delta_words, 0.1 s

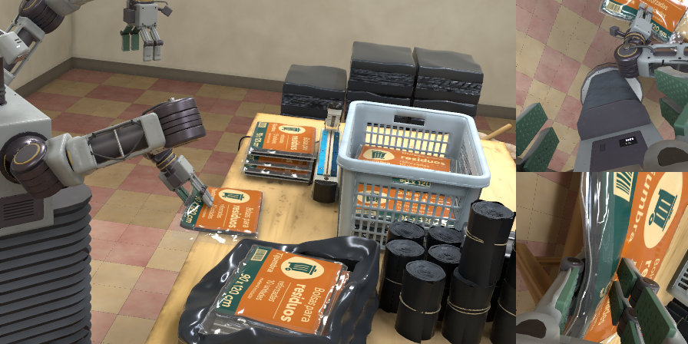R -90 891 1917, 68 73 -7, 73 -68 -7, 30. L -288 489 1997, 0 100 0, 60 0 -80, 112. Camera 1713, 3 38 93, 100 -8 0

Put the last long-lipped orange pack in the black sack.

R up 4 tipaway 0 close 10 L right 0 tipaway 0
